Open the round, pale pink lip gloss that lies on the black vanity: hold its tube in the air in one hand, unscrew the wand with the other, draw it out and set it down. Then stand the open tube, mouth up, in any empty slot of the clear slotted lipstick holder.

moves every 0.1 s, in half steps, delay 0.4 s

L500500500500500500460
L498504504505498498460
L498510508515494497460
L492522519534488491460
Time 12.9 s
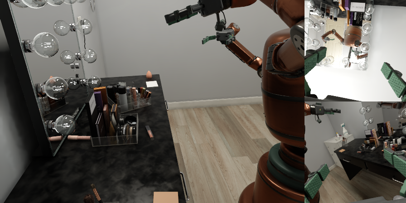C525 R590568589438512422422505563138e686622613 L514522458404529505490484402138e592524372

L487536529553480485460
L480552539572470479460
L473564547585462475460
L469572549594456472460
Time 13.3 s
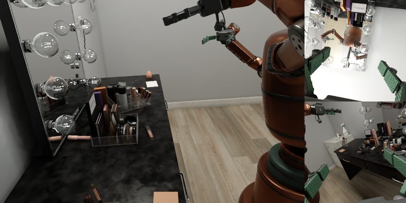C525 R590569589438512422422506563138e686622613 L514523459405531504493493400116e589523373

L467576550595452473460
L465580549595448473461
L461582549593444474500
L457586547590440475500
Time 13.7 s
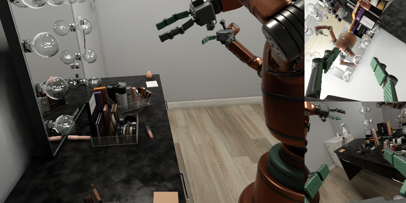C525 R590569589438512422422506563138e686622613 L509534467409542503516540410079e575523380

L453590546587438476500
L450592544585434475500
L448596543583432476500
L445598541580428477500
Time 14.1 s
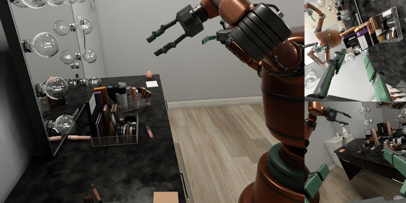C525 R590569589438512422422505563138e686622613 L502548476417555501549575455043e561525389

L442604542577424477500
L438606540577422477500e452536549
L435610538573420477500e455538547
L431610536570416478500
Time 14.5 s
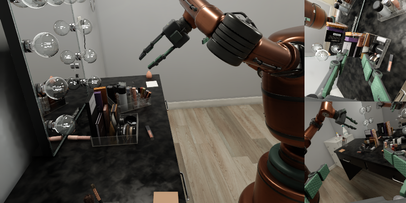C525 R590569589438512422422505563138e686622613 L493565483426567499566573520040e550531398

L428612534566414478500
L429612533559416482500
L432606530554422483500
L445584523542436488500
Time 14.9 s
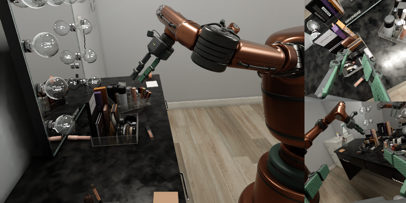C525 R590569589438512422422505563138e686623614 L481585490437578498549542576040e541538407

L460558515530454491500
L477532510518474496500
R503498499 L491514504510488498500
hold
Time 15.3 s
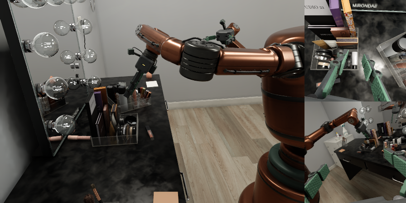C525 R589569589438512422422506563138e686623614 L469604496448585497508508599040e534548416

L500498500
hold
hold
hold
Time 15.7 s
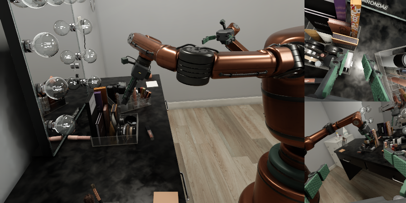C525 R590568589438512422422505563138e686623614 L466609497450587498496500600040e532551418

hold
L503496499
hold
hold
L500498500
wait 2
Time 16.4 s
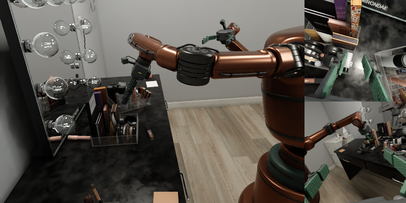C525 R590568589438512422422506563138e686623614 L466608497450587498496500600040e533551418

L500508500500500500481
L499518502
L499538502
L496550503
L497556501
L496554503
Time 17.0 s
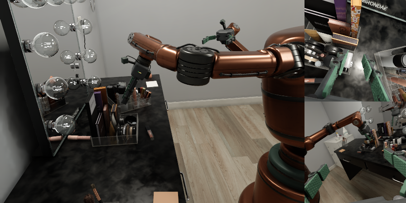C525 R590568589438512422422505563138e686623614 L466609497450587498496500600038e532551418

L497548501
L499542502
L498536499
L499532497
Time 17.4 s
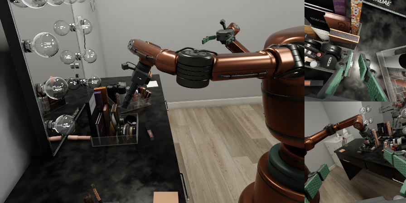C525 R590568589438512422422506563138e686623614 L466617497450587498496500600021e532554418

L498524499
L500516500
L500510500
hold
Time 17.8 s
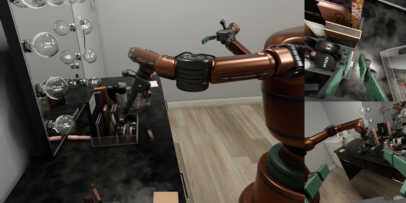C525 R590568589438512422422506563138e686623614 L465625498450587498496500600021e531557419

hold
L502498501500498500478
L502498501
hold
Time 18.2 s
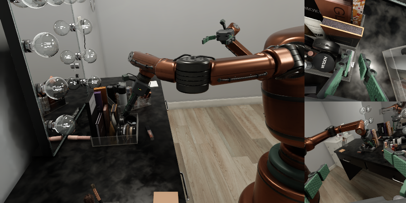C525 R590568589438512422422506563138e686623614 L465628497450587498496500600021e531558419

hold
hold
hold
hold
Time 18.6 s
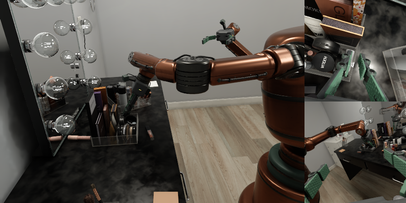C525 R590568589438512422422506563138e686623614 L465628498450587498496500600013e531558419

hold
hold
hold
L500498500500500500500
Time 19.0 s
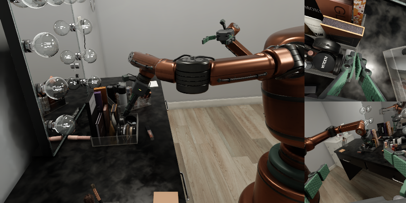C525 R590568589438512422422506563138e686623614 L465628497450587498496500600002e531558419

hold
L503498499
hold
L506498497
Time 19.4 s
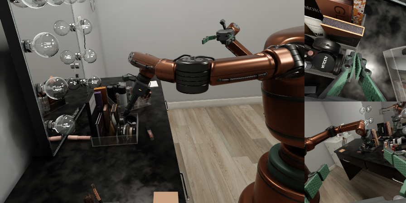C525 R590568589438512422422506563138e686623614 L465628497450587498496500600002e531558419

L510498494
L514498491
L513498489
L511498488
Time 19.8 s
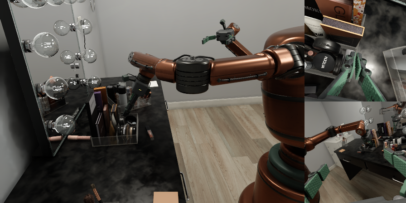C525 R590568589438512422422506563138e686623614 L465628497450587498496500600002e531558419

L511498488
L509498487
L507498486
L507498486
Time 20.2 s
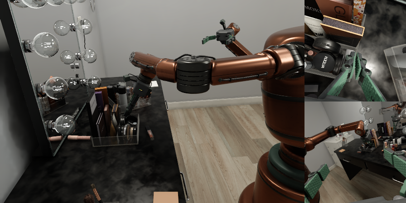C525 R590568589438512422422506563138e686623614 L467628496450587498497500600002e532557417

L506498485
hold
L502498492
hold
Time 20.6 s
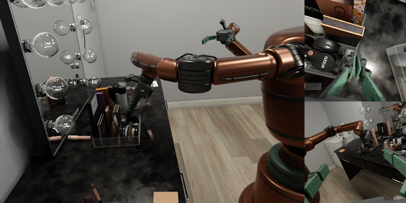C525 R590568589438512422422506563138e686623614 L468628494450587498497500600002e533556416

hold
L501498494
L500498491
L502498488
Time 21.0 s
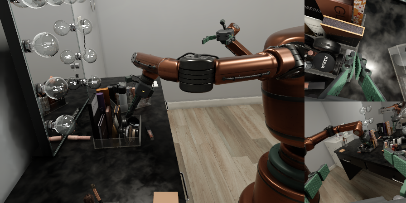C525 R590568589438512422422506563138e685623614 L469628493450587498497500600002e533556415

L501498485
L500498482
L500498478
L501498471
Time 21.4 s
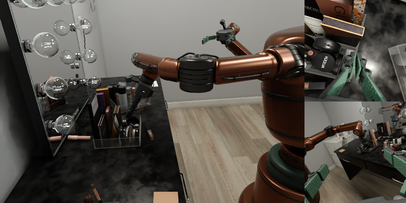C525 R590568589438512422422506563138e686623614 L469628493450587498497500600002e534556414

L502498467
L502498462
L502498458
L502498454
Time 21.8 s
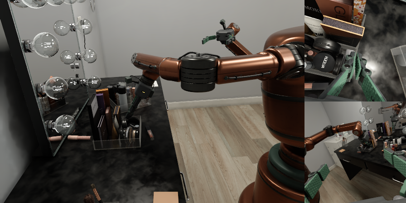C525 R590569589438512422422506563138e686623614 L469628490450587498496500600002e535554412

L501498451
L502498449
L502498449
L502498449
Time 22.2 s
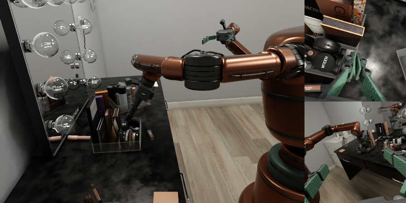C525 R590569589438512422422506563138e686623614 L469628484450587498497500600002e538551407

L504498450
L504498450
L504498450
L502498449
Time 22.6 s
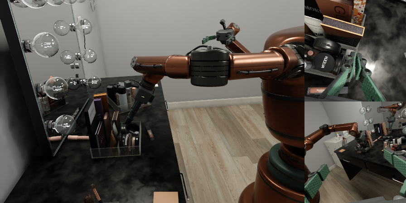C525 R590568589438512422422506563138e686623614 L469628476450587498497500600002e542547402

L502498449
L502498449
L502498449
L502498449
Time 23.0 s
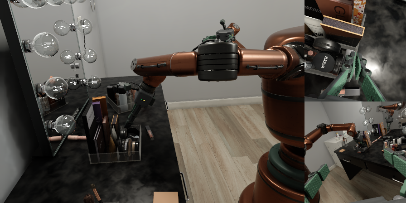C525 R590568589438512422422506563138e686623614 L470628468450587498497500600002e546542398

L504498450
L503498452
L502498454
L502498458
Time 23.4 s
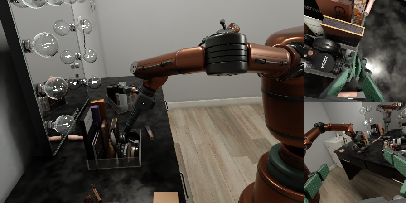C525 R590568589438512422422506563138e686623614 L470628459450587498497500600002e550537395

L503498461
L502498465
L501498469
L501498476
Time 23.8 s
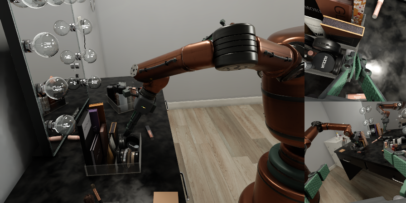C525 R590568589438512422422506563138e686623614 L471628452450587498497500600002e554532392

L500498479
L501498485
L501498489
hold
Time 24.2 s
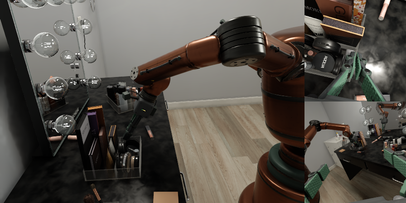C525 R590568589438512422422506563138e686623614 L471628447450587498497500600002e556529391

hold
L501498498500498500513
hold
L502492501
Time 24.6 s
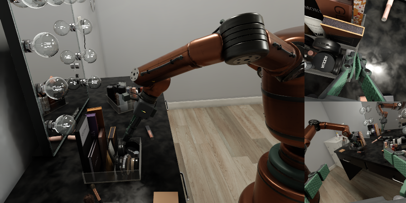C525 R590568589438512422422506563138e686623614 L471628445450587498497500600002e557529391

L501488503
L501476503
L499466502
L498458512499502502500
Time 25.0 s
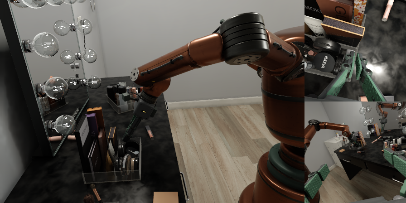C525 R590568589438512422422505563138e685623614 L471628444450587498496500600013e557528391

L494456524
L488460544497504501500
L480466560496504503527
R500500500 L473476569495506504500
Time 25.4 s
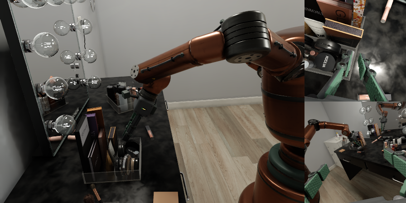C525 R590568589438512422422506563138e686623614 L471624445450587498496500600019e558527391

L463482571495508504500
L453488563495508504500
L443490556495508504500e447556540
L435496547495506506500e450552544
